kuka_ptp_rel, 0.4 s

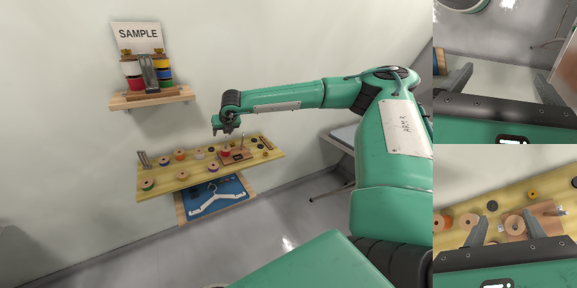R joints 118 48 -118 110 -103 67 74, 644 -260 137, 49 -7 -87, -15 -99 -1, 62. L joints 0 87 23 130 103 -110 41, 364 437 175, 0 0 -100, 0 100 0, 110. Torso joints 588. Base. Head -21 38. Camera 133 -31 512, 73 -29 -62, -36 -93 0

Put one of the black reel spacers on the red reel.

R: PTP_REL {A1 -5.70, A2 -9.06, A3 -0.43, A4 -8.86, A5 -2.63, A6 -0.05, A7 9.79}
L: PTP_REL {A1 0.25, A2 -0.11, A3 0.31, A4 0.12, A5 0.28, A6 -0.41, A7 0.19}
SET_torso({t1 -1.7})
